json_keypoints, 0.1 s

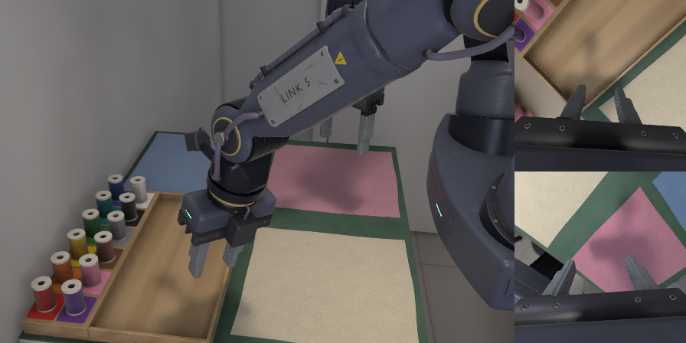R 329 -55 141, 0 0 -100, 75 -67 0, 73. L 498 233 86, 24 -11 -96, -74 -66 -11, 42. Base. Camera 365 810 570, 11 -86 -50, -99 -13 1
{"right": {"points": [329.5, -55.3, 261.2, 294.3, -24.3, 141.3, 363.7, -86.3, 141.0]}, "left": {"points": [469.1, 245.9, 201.8, 475.2, 212.3, 82.6, 521.4, 253.5, 89.6]}, "base": [0.0, 0.0, 0.000]}

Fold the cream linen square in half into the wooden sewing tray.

{"right": {"points": [331.6, -29.2, 246.9, 294.7, -5.2, 126.9, 368.3, -53.5, 127.0]}, "left": {"points": [443.4, 246.7, 200.5, 438.6, 216.5, 79.9, 493.2, 251.7, 86.6]}, "base": [0.1, 0.1, 0.000]}
